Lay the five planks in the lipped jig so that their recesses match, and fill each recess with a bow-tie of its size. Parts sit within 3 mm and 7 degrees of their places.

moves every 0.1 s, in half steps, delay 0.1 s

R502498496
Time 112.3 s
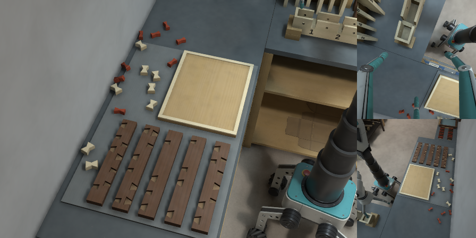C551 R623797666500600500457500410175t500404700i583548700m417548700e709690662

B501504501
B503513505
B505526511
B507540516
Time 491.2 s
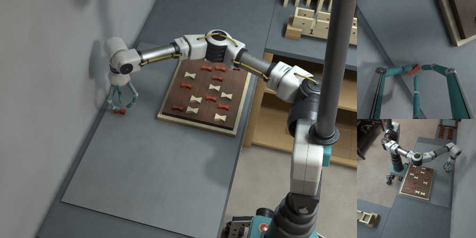C551 R452850551500600500531500405030t500479700i519511699m481511699e544783566

R502502498
hold
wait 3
R502498496500498500500
R502500496
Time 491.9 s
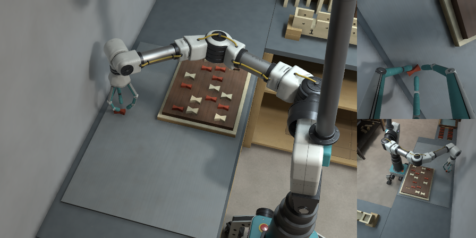C551 R452851551500600500531500405030t500479700i519511699m481511699e544784567

R502508496
R504518496
R504526496500498502500
R502530498t500503500i498499500m502499500
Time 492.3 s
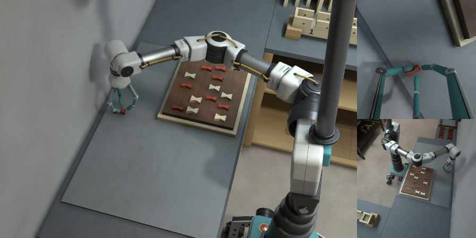C551 R453853551500600500531500405030t500479700i519511699m481511699e544785567

R502524498t500505500i496497500m504498500
R502516498500500500500t500505500m504498500
Rt500505500i496498500m504498500
Rt500505500i496498500m504497500
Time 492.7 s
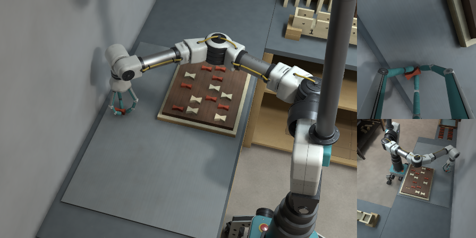C551 R453858551500600500532500405021t500484700i515508699m485509699e544788568

Rt500505500i496498500m504497500
Rt500505500i496498500m504497500
Rt500502499i499499499m501499499
Rt500505497i494496497m507496497
R502494498t500509496i489493495m512493495
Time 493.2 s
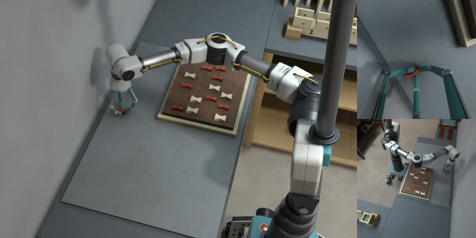C551 R453858551500600500532500405014t500489700i512507700m488507700e544788567

R502488498t500511496i486492495m514491494
R502474498t500507498i491495497m510493496
R502460498
R502444498e494470492
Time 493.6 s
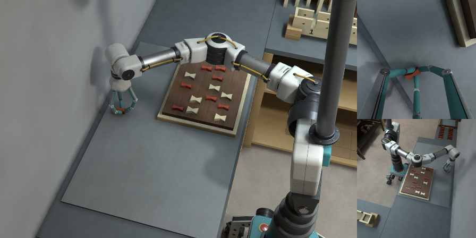C551 R452856551500600500532500405012t500489699i511506699m489507699e544787567

R502434496
R502434496
R504442498
R502460498
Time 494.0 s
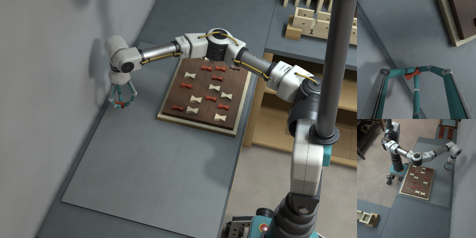C551 R452846551499600500532500405012t500489699i511506699m488507699e544782567

R502476498
hold
hold
R502496498
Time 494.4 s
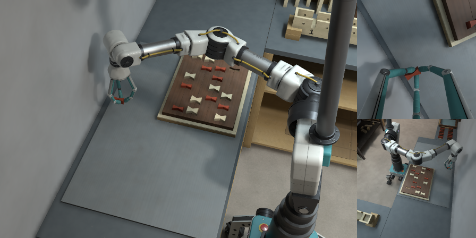C551 R452841551500600500532500405012t500489699i511506699m488507699e544780566

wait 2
B500499500
B496494500
B490483500
R506496500 B483471500
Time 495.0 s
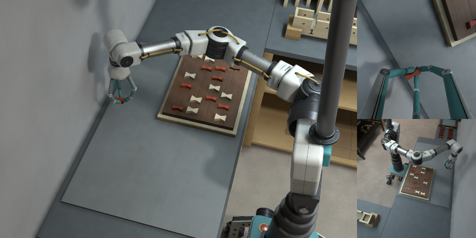C551 R453841552500600500532500405012t500489699i511506699m488507699e546780569

B477459500
B472451500
B469446501
Rm509493496 B467444501
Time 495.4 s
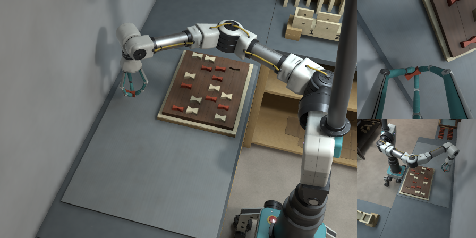C551 R465841563500600500532500405012t500489699i511506699m488507699e557780580

B467445500
B469449500
B474456500
B479464500
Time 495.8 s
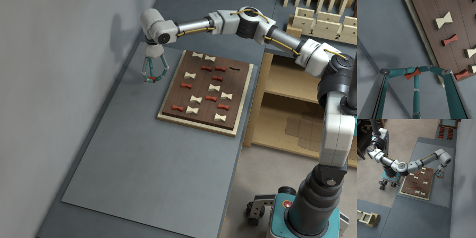C551 R485841583499600500532500405012t500489699i511506699m488507699e576780598

B485475500
B492486500
hold
hold
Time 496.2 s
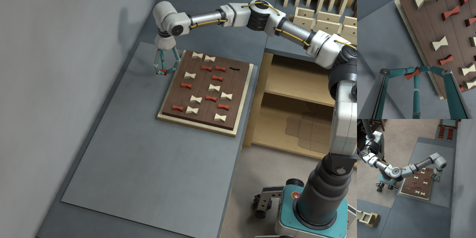C551 R495841592499600500532500405012t500489699i511506699m488507699e585779606

hold
hold
hold
hold
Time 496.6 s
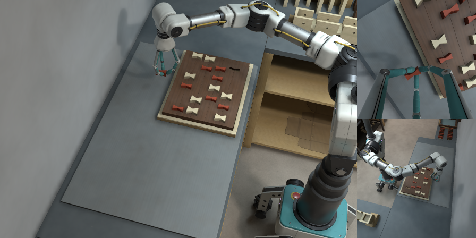C551 R494841590500600500532500405012t500489699i511506699m488507699e585779606

hold
hold
hold
hold
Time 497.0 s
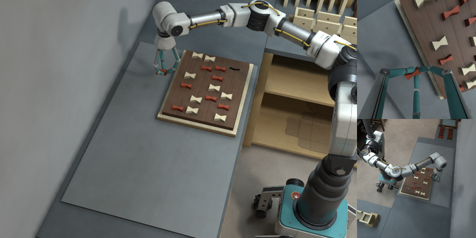C551 R494841592500600500532500405012t500489699i511506699m488507699e585779607

R508498500
R520498502
R546496507
R576496513500502500500
R610496518500504500500
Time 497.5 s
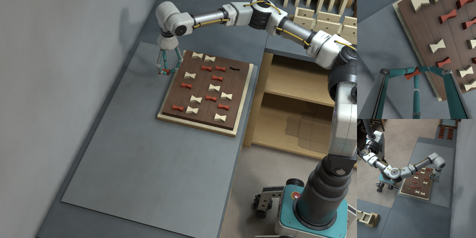C551 R498841592499600500532500405012t500489699i511506699m488507699e588780610

R634498523e602508598
R649498525500504500500t500509498i490495497m511492496e614506596
R653498527498504498500t500510497i489494496m512491495e622506588
R655496525498504498500t500511496i488493495m513490494e626508578
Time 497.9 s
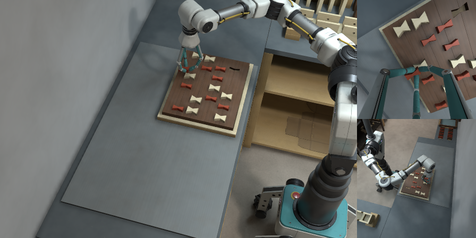C551 R521841597498600501530501405012t500489699i511506699m488507699e605781627

R653498527498504498500m514490494e627508568
R653498525500504498500e629506558
R653498527500504498500e635508549
R647496525500504498500e635506539
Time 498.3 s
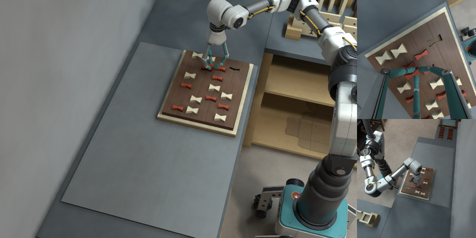C551 R547841602498600500528501404011t500489699i511506699m488507699e628782640

R636498523e631504529
R608506518500502496500
R578514510500502496500t500509497i490494496m512491495
R542522505t500507498i493496498m510493496
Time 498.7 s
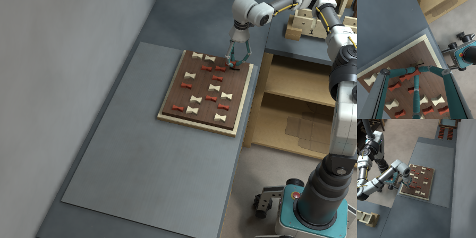C551 R571842606499600500526500403011t500489699i511506699m488507699e653783646

R518524502
R506520498
R502512498i492495497
hold
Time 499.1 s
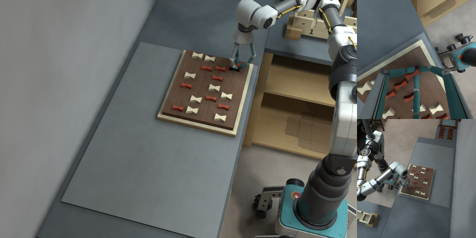C551 R573846607500600500525500403012t500489699i511507699m488507699e655784646

R500500498
hold
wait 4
R502496496500500502500
R500498496
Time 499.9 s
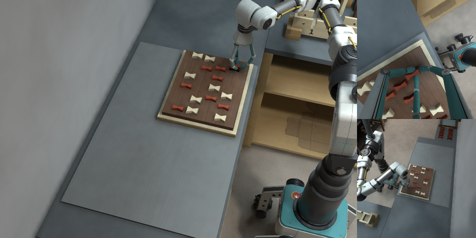C551 R573847607500600500525500403012t500489699i511506699m488507699e655785646

R500504496
R500508496
R500510496
R502506496
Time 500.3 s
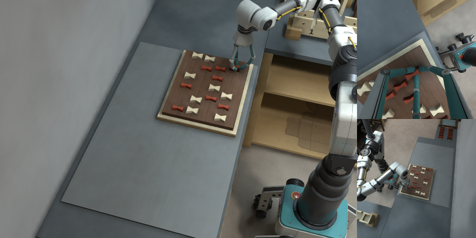C551 R573848606499600500525500403012t500489699i511506699m488507699e656785646

hold
R502500498
Rt499509497i491495497m512492495
R502500498500502500500t499510497i490494496m513491495
Rt499511496i488493495m514490494
hold
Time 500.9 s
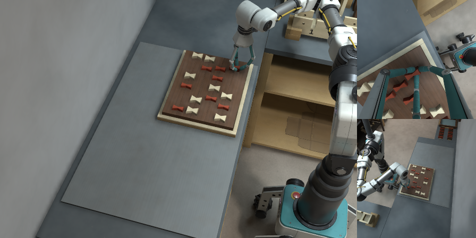C551 R573848606499600500525500403012t500489699i511506699m488507699e656785646

Rt499510496
Rt499510497
hold
Rt499508498i491495497m510493496
Rt500503499i497498499m504498499
Rt500499500i501500500m499500500
Ri501501500m499501500
Rt500498500i502501500m499501500
Rt500498500i502501500m498501500
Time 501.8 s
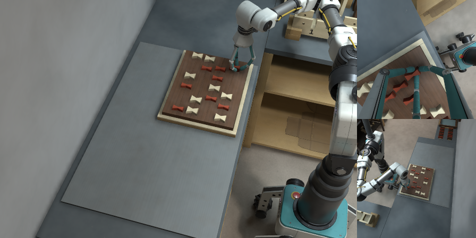C551 R573849606499600500525500403016t500487699i512507699m487508699e656785646

Rt500495500i504502500m496502500
Rt500495500
Rt500496500m499500500
hold
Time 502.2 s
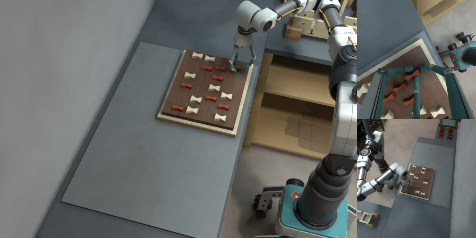C551 R573849606499600500525500403025t500481699i516509699m483509699e656785646

hold
R500492498
R500486498
R500476498500504500500
R498470500500514500500
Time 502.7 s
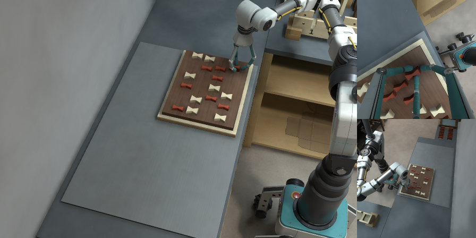C551 R573848607499600500524500403025t500481699i516509699m484509699e656785646

R494472506500548500500
R488482514500578500500
R488494514498582498500
R490502510498564498500
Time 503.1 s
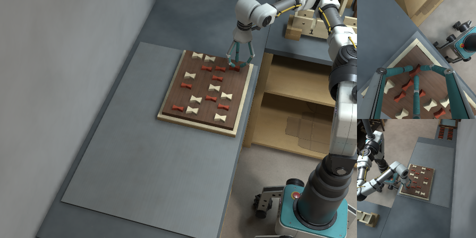C551 R572844608499600500494500400025t500481699i516509699m484509699e655784646

R496514504500536500500
R498524500
R500534498m499501500
R502544498i501502501m498501501
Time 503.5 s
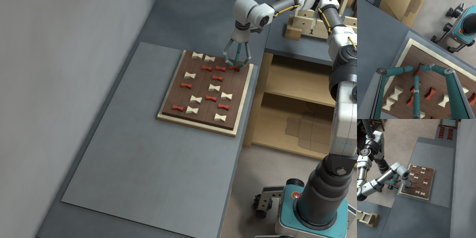C551 R570846609499600500472499404023t500481699i517508698m485508698e654785646

R502546498500500498500i500502502m497502502
R502542498i500503503
Ri501504504m497504504
Ri501505505m496505504
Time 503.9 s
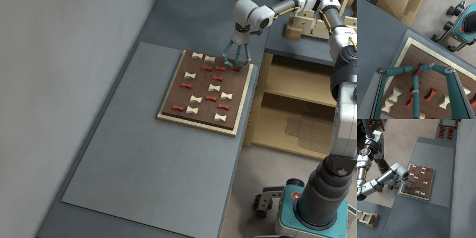C551 R570848609498600500472499404022t500481699i516506696m485507697e655786646

Ri501506506m496505505
R504538502i501507506m495506505
Ri501508507m495507506
hold
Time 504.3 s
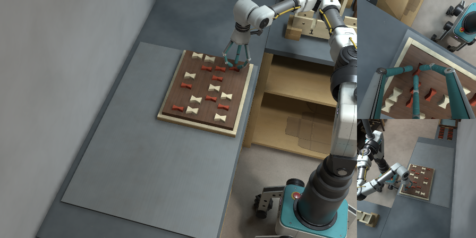C551 R570847609498600499472499404023t500481699i516507697m485507697e655786646

Ri502508506m494507505
Ri503509506m494508505
hold
R502538500t500497500i506511506m491510505
R502532498t500491500i512515506m484513505
R502524498t500487500i520519505m477517504
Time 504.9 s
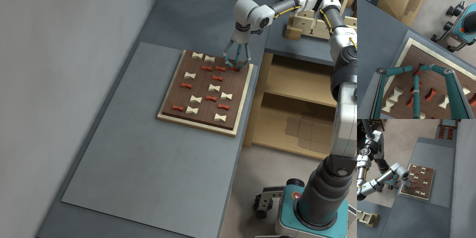C551 R570847610498600499472499404027t500477699i515509698m485509699e655786646

R500514494t500484500i528523504m469521503e498496500
R496502488t500487500i534525503m463522502
R487490470i535523502m476513499
R477476454i517508499m486507499
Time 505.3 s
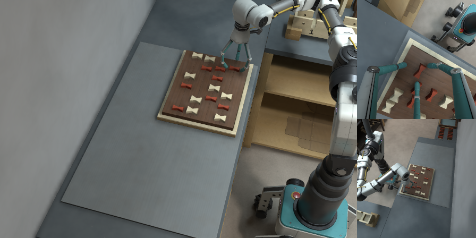C551 R570847609500600499472499404075t500460699i541530702m465521700e654785646

R459464431i493491498
R450460417i486487499m506495499
R444458407i489490499m511493499
R444462407m510493500e407478474
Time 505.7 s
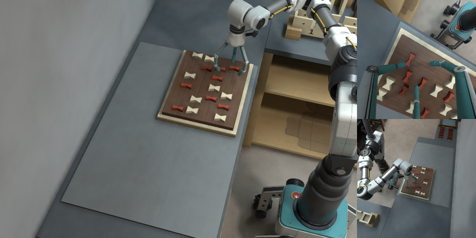C551 R562841596500600500472500404076t500459699i538522700m459524699e639782643

R450468417
R459474431
R473482453
R483490472
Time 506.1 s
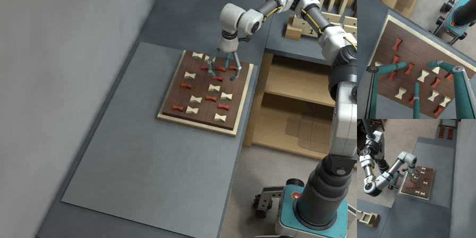C551 R554836585500600500472500404070t500459699i537521699m464521700e628779640

R494494488
hold
hold
hold
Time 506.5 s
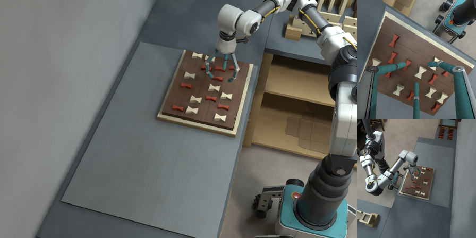C551 R553835583500600500472500404070t500459699i537521699m464521700e624779638

hold
hold
hold
hold
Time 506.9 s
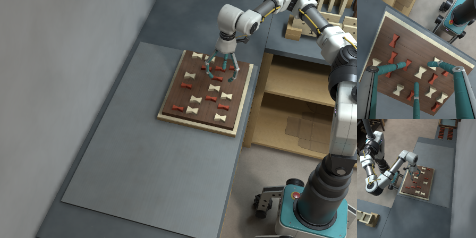C551 R553835583499600500472500404070t500459699i537521699m464521700e624779638

hold
hold
hold
hold
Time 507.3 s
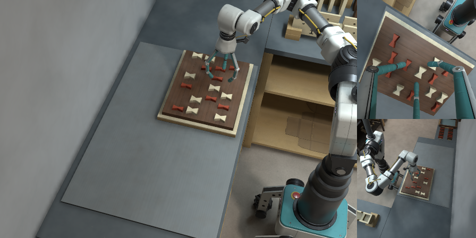C551 R553836583499600500472500404070t500459699i537521699m464521700e624779638

done
